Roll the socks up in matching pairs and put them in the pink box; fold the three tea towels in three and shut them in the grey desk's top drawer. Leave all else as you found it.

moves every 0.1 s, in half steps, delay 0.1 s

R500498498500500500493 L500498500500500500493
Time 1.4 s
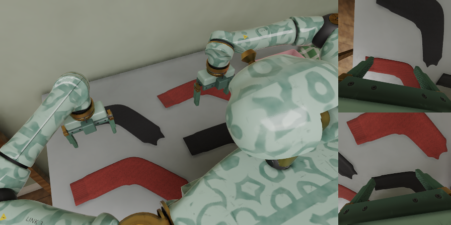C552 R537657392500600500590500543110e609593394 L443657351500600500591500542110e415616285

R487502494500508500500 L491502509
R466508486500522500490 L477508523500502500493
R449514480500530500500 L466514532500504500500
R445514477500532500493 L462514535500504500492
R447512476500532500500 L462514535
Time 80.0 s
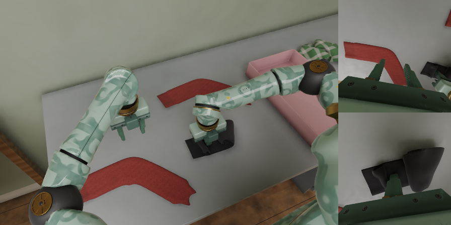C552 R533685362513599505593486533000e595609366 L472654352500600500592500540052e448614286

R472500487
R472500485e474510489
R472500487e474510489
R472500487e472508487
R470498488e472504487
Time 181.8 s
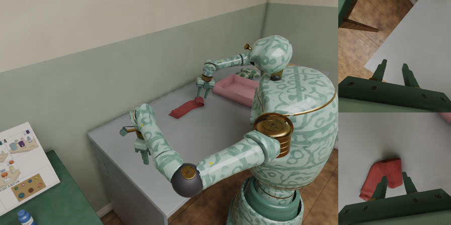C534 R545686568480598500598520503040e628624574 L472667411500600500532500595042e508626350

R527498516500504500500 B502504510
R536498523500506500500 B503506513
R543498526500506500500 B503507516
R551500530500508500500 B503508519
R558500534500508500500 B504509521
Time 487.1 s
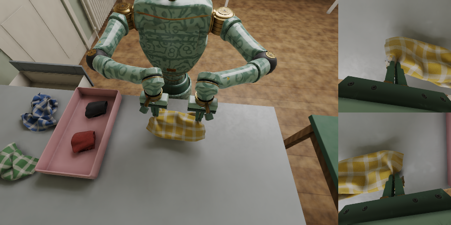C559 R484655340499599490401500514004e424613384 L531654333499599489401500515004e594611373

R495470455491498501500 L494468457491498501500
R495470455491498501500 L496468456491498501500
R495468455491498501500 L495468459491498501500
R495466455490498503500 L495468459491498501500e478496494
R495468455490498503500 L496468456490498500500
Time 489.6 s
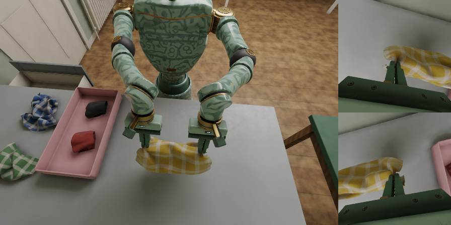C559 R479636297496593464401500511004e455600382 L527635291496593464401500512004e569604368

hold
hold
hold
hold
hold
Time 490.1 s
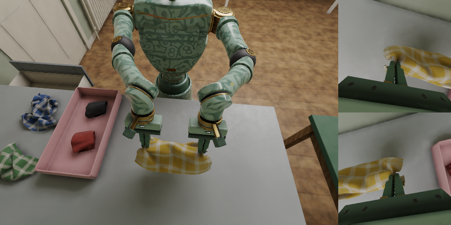C559 R479636297496593464401500511004e455600382 L527635291496593464401500512004e569604368

hold
hold
hold
hold
hold
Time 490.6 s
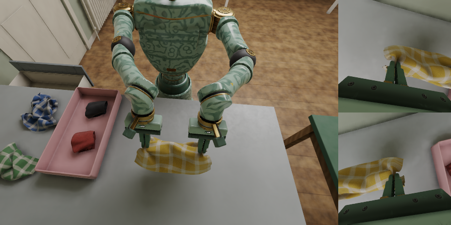C559 R479636297496593464401500511004e455600382 L527635291496593464401500512004e569604368

hold
hold
hold
hold
hold
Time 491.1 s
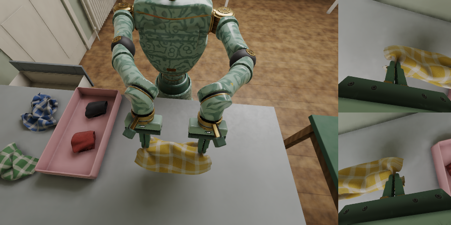C559 R479636297496593464401500511004e455600382 L527635291496593464401500512004e569604368

hold
hold
R500512507 L501512509
R500526514502500499500 L502528516503500500500
R498532518 L503536518
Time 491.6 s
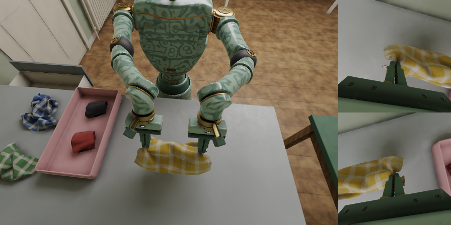C559 R479639298496593465401500511004e450603382 L527638293496593465401500511004e571606368

R498530518504500499500 L503534518504500499500
R498530518 L504534516504498499500
R501532519504500499500 L504534519
R501532526504500499500 L504534526506500501500
R502530533507500500500 L504530534507500500500
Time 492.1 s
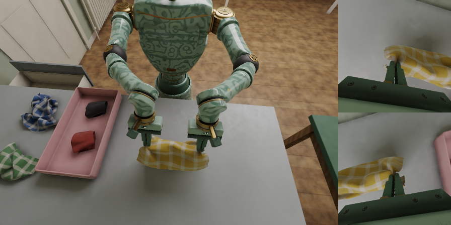C559 R479648303496595468401500511004e443610381 L528648298497595468401500511004e576612369

R502530538509500499500 L504530536509500499500
R502530538509500499500 L504530536509500499500
R504532539509500499500 L504530536510500500500
R505530538509500499500 L505528538510500500500
R504520539509500499500 L505520541509500499500
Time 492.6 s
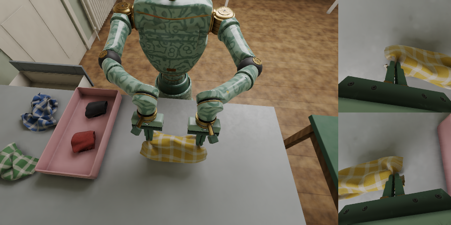C559 R479655311497596474401500511004e437615382 L529655306497597475401500511004e580615370

R504508539509500499500 L505510541509500499500
R506504543509500499500 L505504541507500500500
R506504543509500499500 L505502541507500500500
R503504542509500499500 L505504541509500499500
R503504542509500499500 L505502541509500499500
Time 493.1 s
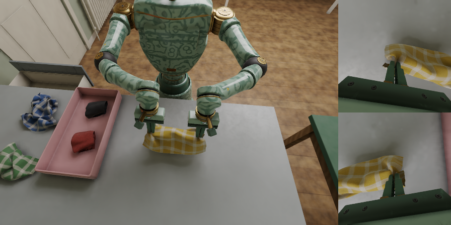C559 R481658323498598481401500511004e430618383 L530658317498598482401500511004e587616372

R505504541510500500500 L503502542509500499500
R506504543508500501500 L504504544509500499500
R505504541507500500500 L505504541510500500500
R504504539509500499500 L504502539507500500500
R501500526 L503500525504500499500
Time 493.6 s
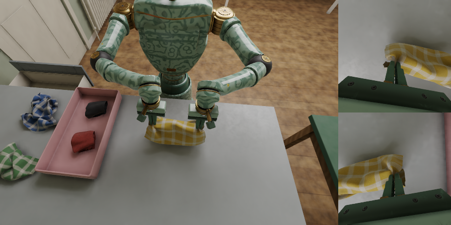C559 R482659333499599488401500511004e426617383 L531659328499599489401500511004e592615373

hold
hold
hold
hold
hold
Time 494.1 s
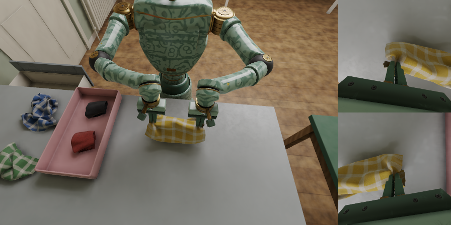C559 R482659334499599489401500511004e425617384 L531659329499599490401500511004e592615373

hold
hold
hold
hold
R502506513 L500506514503500500500
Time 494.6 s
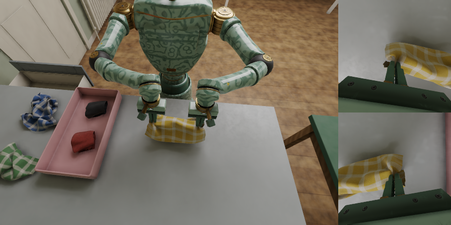C559 R482659334499599489401500511004e426617384 L531659329499599490401500511004e592615373

R504514526502498499500 L501512526
R503516532504498499500 L503516532503500500500
R503514532504500499500 L505514531504500499500
R504516529504500499500 L505516531
R505516531504500499500 L505516531504502499500
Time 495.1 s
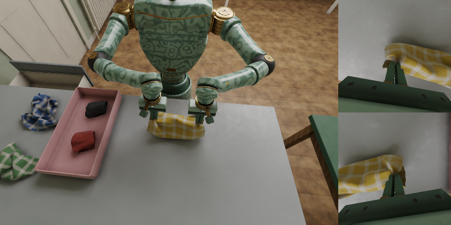C559 R483663341499600492401500511004e423619385 L532663336499600492401500511004e596616375

R503516532504500499500 L503516532504502499500
R503516532504500499500 L502514530504500499500
R502516530504500499500 L502516530504500499500
R503516532504500499500 L504516529504500499500
R503516532504500499500e493516505 L503516532
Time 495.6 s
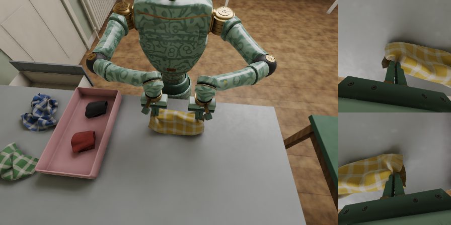C559 R484667348500600495401500511004e420621385 L533667343500600496401500512004e598618376

R503516532504500499500 L503516532503500500500
R502516530504500499500 L503518532504500499500
R502518530 L505518531504500499500
R504518529504500499500 L504516529504500499500
R504516529 L503514528
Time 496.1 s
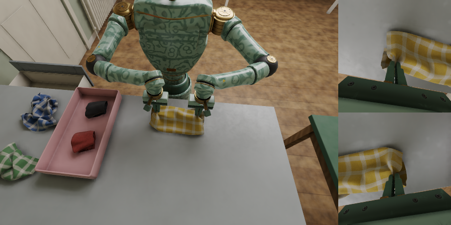C559 R484672356500600498401500511004e418624387 L534672350500600498401500512004e601620378

R502508520503500500500 L501510519503500500500
L501504509
hold
hold
R501500502
R501502502 L500500503
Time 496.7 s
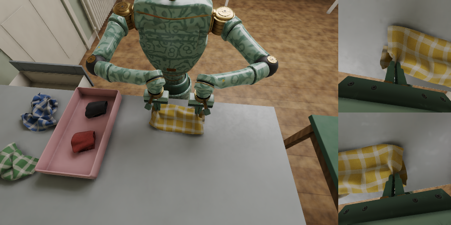C559 R485674359500600500401500511004e418625387 L534674354500600500401500512004e602621379

R500512507 L500510507e502516503
R501522512 L502522513
R502528516 L502528516
R502526516 L502526516
R502520523 L502520523
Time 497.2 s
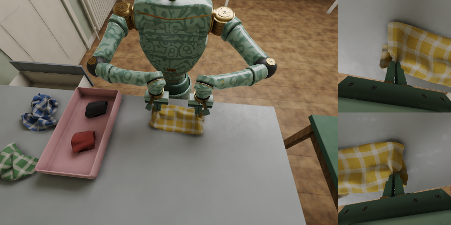C559 R485678361500600500401500511004e417628388 L535678355500600500401500511004e603624380

R503514528498500501500 L503512528498500501500
R502510530 L504508529
R504508529497500500500 L504510529497498500500
R504508529e495514506 L504510529
R502510530 L502510530497500500500
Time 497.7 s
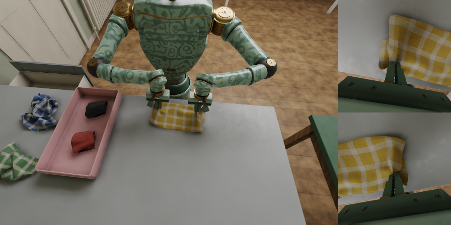C559 R486682368500600498401500511004e416631389 L535682363500600498401500511004e606627382

R502510530498500501500 L502510530
R504508526 L504508526498500501500
R502506516498498501500 L502504516
L500502507
R498500501500500500500
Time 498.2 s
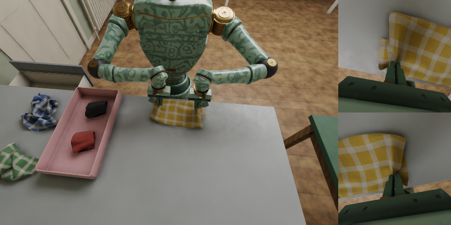C559 R486684374499600497401500510004e415632390 L536684368499600497401500511004e608628384

hold
R501498502 L500498500
hold
R500498497 L499498496 B499500500
R500498493 L500498493 B497500500
R499498488 L497498490 B494500500
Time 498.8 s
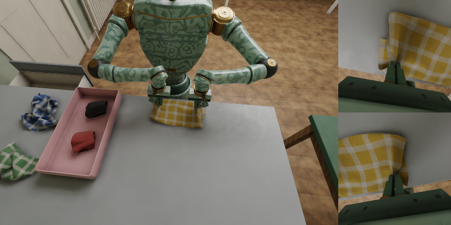C559 R486684374499600497401500511004e415632390 L536684368499600497401500511004e607628384

R498498487 L498500487 B492500500
R497500482 L497500482 B490500500
R496500478 L498500477 B488500500
R497500475 L499498474 B487500500
R497498472 L499498474497500500500 B486500500
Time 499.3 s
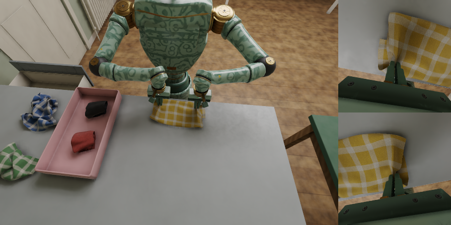C559 R486684374499600497401500511004e416632394 L536684368499600497401500511004e607628387

R498498470 L496498471 B485500500
R498498470 L495498469 B484500500
R495498469 L497498468 B483500500
R495500469e507508500 L497500468 B483500500
R495500469 L496498471 B483500500
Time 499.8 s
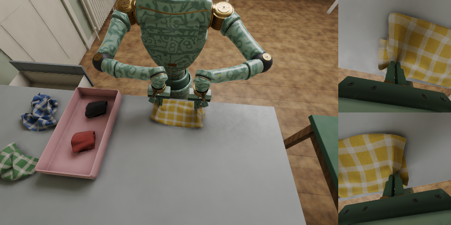C559 R486684374499600497401500511004e419633403 L536684368500600497401500511004e604628395

R496500471 L496498471 B484500500
R496498471 L497498472 B485500500
R499498474 L497500472 B486500500
R498498477 L497500475 B488500500
R498498480 L498498480 B489500500
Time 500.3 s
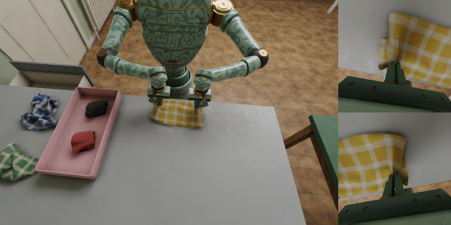C559 R487684374499600497401500511004e423633410 L536684368500600497401500511004e602628400

R497500482 L498498484 B491500500
R499500488 L499498488 B493500500
R500498493 L499500491 B495500500
R499498496 L499500496
hold
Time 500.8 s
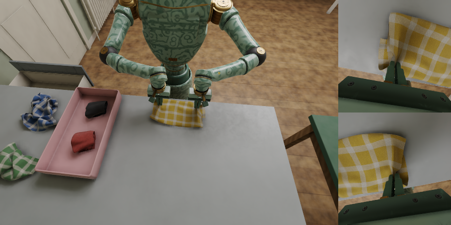C559 R486684374499600497401500511004e424633413 L536684368500600496401500511004e601628403

R500500500
hold
hold
R501498502497500500500 L501498502498500501500
R500494503488500501500 L500494503488500501500
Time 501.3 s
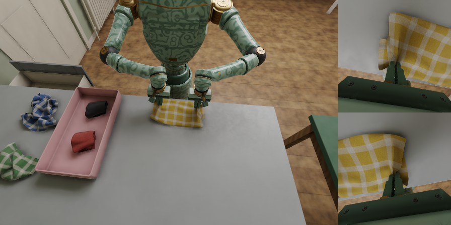C559 R486684374500600497401500511004e424633413 L536684368500600496401500511004e601628403

R500488503480500502500 L500490503480500502500
R501486504472500503500 L499486506472500503500
R501486504472500503500 L501486504472500503500
R499486506472500503500 L501486504472500503500
R501484504472500503500 L501486504474500504500
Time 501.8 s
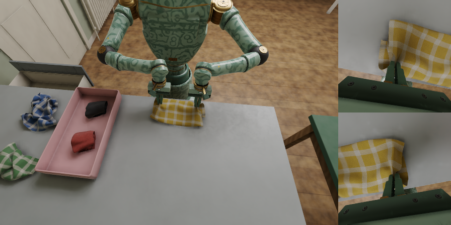C559 R487681375498597477401500511004e420633414 L536681369498597476401500511004e606629406

R501484504472500503500 L501486504472500503500
R502486506474500504500 L501486504472500503500
R501492512472500505500 L503492510472500503500
R502496516471500504500 L502496516472500503500
R502500520472500503500 L502500520472500503500
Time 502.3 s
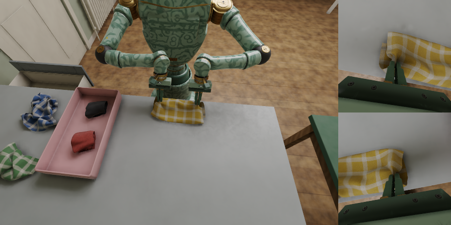C559 R487679376495590456401500511004e418633415 L536679370495590456401500511004e610630409

R500500520472500503500 L502500520472500503500
R501500519474500504500 L502500520472500503500
R502498520474500504500 L502498520472500503500
R504498522472500503500 L502500520472500503500
R502498520472498503500 L501498519474500501500
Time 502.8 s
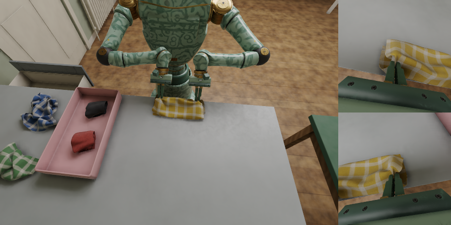C559 R487679381492574433401500511004e419637416 L537679376493574433401500511004e613637414

R502498513 L500498514484500502500
R502500506494500502500
hold
hold
L500500500
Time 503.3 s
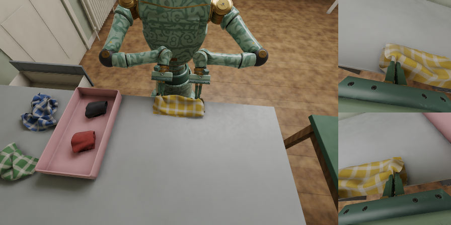C559 R487679384492567426401500511004e420640417 L537678378492567427401500511004e614640416

hold
R498504501506500498500 L501504502504500499500
R500510503516500498500 L500512503513500498500
R500516503523500498500 L500516503520500498500
R501518502525500497500 L501518502526502499500
R500520503526500496500 L501520502526502499500
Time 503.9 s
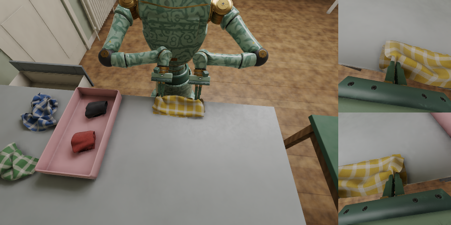C559 R487681384492575435401500511004e419639417 L537681378493575434401500511004e614638415

R500520503526500496500 L500520503525500497500
R500516503525500497500 L500516503525500497500
R500510503525500497500 L501510502528500497500
R500506500528500497500 L500506500528500497500
R500504500528500497500 L498504501528500497500
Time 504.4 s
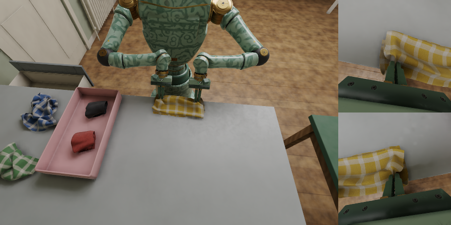C559 R487685384495587451401500511004e418638417 L537685378494587451401500511004e613636413

R500504500526500496500 L498504501528500497500
R500504500526500496500 L500504500526500499500
R500504500525500497500 L500504500525500497500
R500504500526500499500 L500504500525500497500
R500502500526500499500 L500504500526500496500
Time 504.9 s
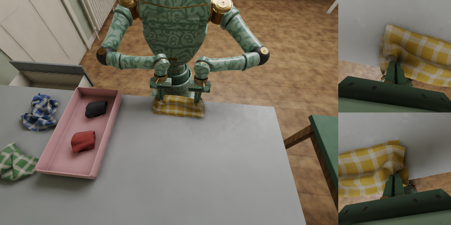C559 R487687384497597476401500511004e419635416 L537687378497597475401500512004e609632409

R500502500525500497500 L502504499525500497500
R498504501525500497500 L500502500525500497500
R498504501525500497500 L500502500523500498500
R499502498518500497500 L500502500519500499500
R500500500509500499500
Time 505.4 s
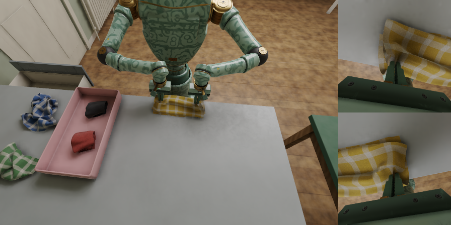C559 R487687384500600498401500511004e421634414 L537687378499600497401500512004e605630405

hold
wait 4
R498502501
hold
hold
hold
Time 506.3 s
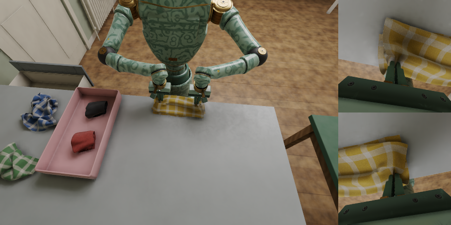C559 R487688384500600500401500511004e421634414 L537688378499600499401500512004e605630405

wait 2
R497502502500500500505 L503500500500500500510
R494500502 L506500501500500500505
R491500501500500500511 L507500500
R491500501 L507500500500500500507
R492502503500500500507 L507500500500500500514
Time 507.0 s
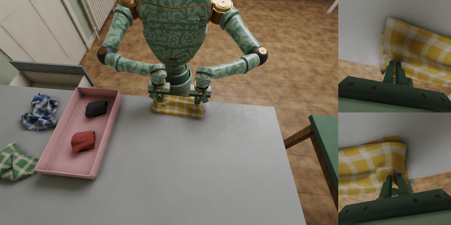C559 R486688384501600500401501511015e419634415 L538688378499600499401499511015e606630406

R492502503 L508500501
R491504501501500502507 L508502501500500500508
R491504501 L507502500
R491504501500500500507 L509500499500500500507
R491504501 L509500499
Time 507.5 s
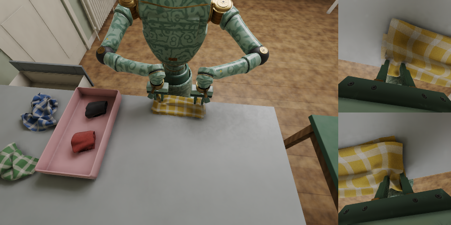C559 R484688384501600500401501511036e418635416 L540688378499600499401499512037e607630407

R491504501498500501508 L509502499500500500507
R490504503 L509502499
R491502501501500502497 L507500500
hold
hold
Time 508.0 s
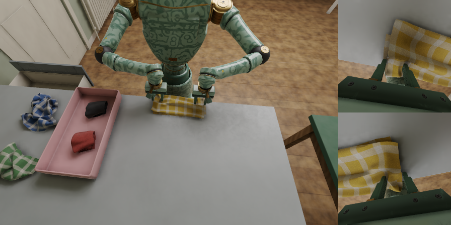C559 R482688384501600500401501511042e416635416 L542688377499600499401499512044e609630408

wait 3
R498498501499502498500
R498494501497502495496 L500498500501500502500
R500494500
R503496500499500498494
R506498501
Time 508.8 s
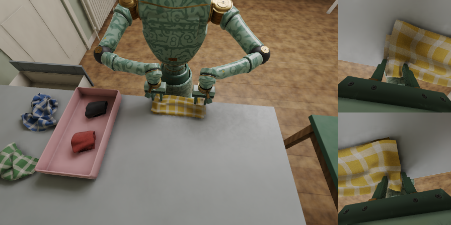C559 R482688384503600499401503512034e415635417 L542688377498600500401498512044e609630408

R506500501
R503504500
R501508502 L501500502
hold
hold
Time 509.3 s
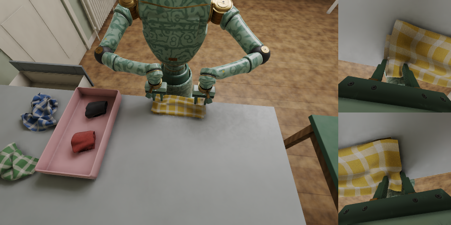C559 R483688384503600499401503512034e416635417 L542688377498600500401498512044e609630408

hold
R500504500 L500502500
L498504501
R500506500 L498504501
L501504502
L501506502
hold
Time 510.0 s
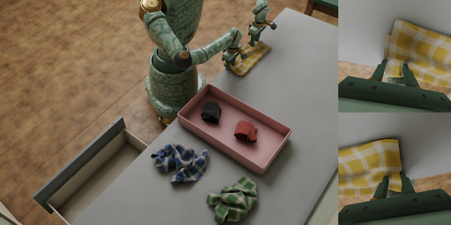C554 R569814556503600502435504424034e504761519 L607814601499600498435498424044e619756674

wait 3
R500506500503500499500 L499506502499500502500
R500506500505500498500 L499506502499500504500
R500508500505500498500 L499506502498500506500
R499508502505500498500 L499508502498500506500
hold
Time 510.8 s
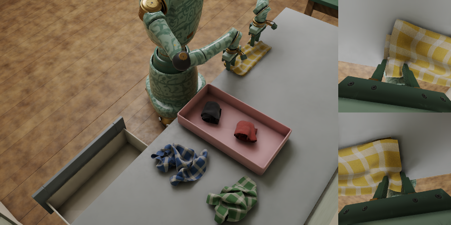C554 R569814556505600506435508425034e502762518 L608814602496600496435495424044e619756675

R500506500 L500508500499500502500
L500506500
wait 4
R499508502500500500496 L497506501499500502495
R501508503 L496506499
R501506503500498500492 L495506496500500500495
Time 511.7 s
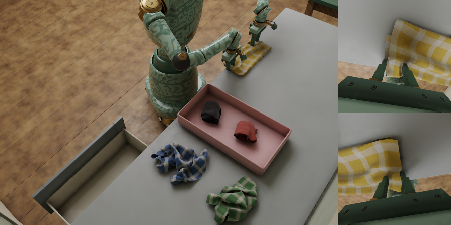C554 R569814556505600506435508425034e502762518 L608814602496600496435495424039e619756675

R502506505 L495506496
R502506505502500501495 L493506495499500502494
R502508505 L493506495
R501508503499500502495 L495506496499500502494
R503506503 L493506495
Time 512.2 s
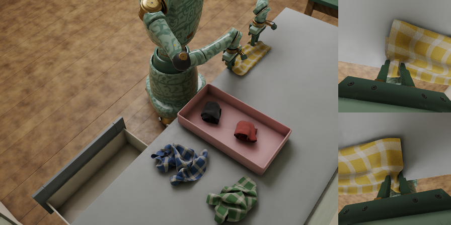C554 R570814558506600507435509425018e503762519 L606814600496600496435494424023e619757674

R501506503499500502496 L495506496500500500494
R503508503 L493506495
R501508503500500500495 L495506496500500500494
R502508505 L496506494
R501508503497498501497 L495506496501500503494
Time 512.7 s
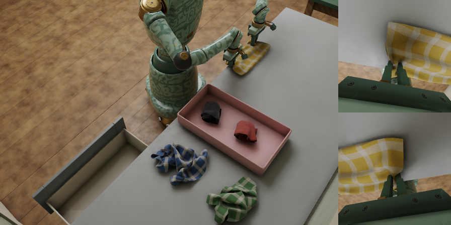C554 R570814558505600507435509425010e504762519 L606814599496600495435494424014e619757673

R501506503 L493508495
R500508504500500500500 L493506495500500500494
R502508505 L493506495500500500494
R502508505 L495506496502502501494
hold
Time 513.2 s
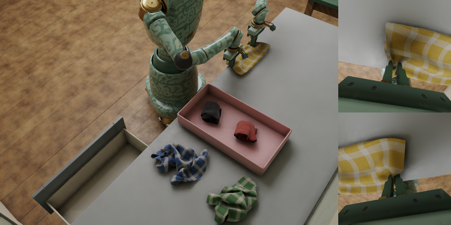C554 R571814559505600507435509425007e505762520 L605814598496600496435494424011e619757671

R501506503 L498508499
hold
hold
R500504500 L498504499
R503486497497500503500 L501486498503500499500
R505466493492498505500 L504466495503500497500
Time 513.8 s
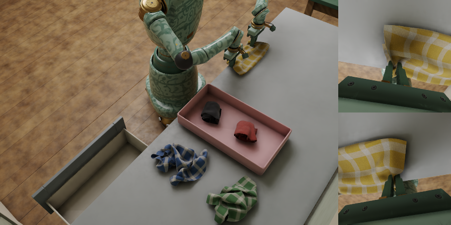C554 R571813559504600506435507425006e506761520 L605813598496600497435495424011e619756671

R507452494489498507500 L507450494504498495500
R507448494491500507500 L506446496504498495500
R507448494492500504500 L506446496502500494500
R505448493494500498500 L506448496498500495500
R504448495496500494500 L503448497496500494500
